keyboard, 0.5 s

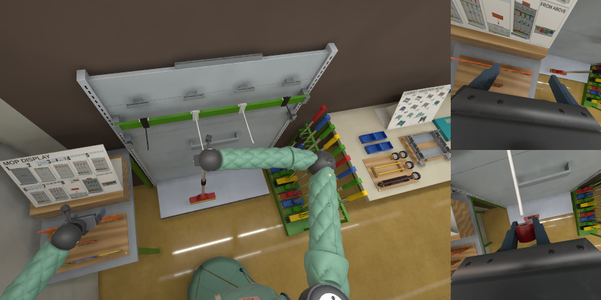R -7 974 401, -10 91 41, 97 0 24, 30. L -499 1065 148, -12 86 49, 97 0 24, 102. Base. Camera 1355, 8 91 41, 100 -9 0

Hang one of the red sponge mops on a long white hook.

R> a5 f1 w24 x4
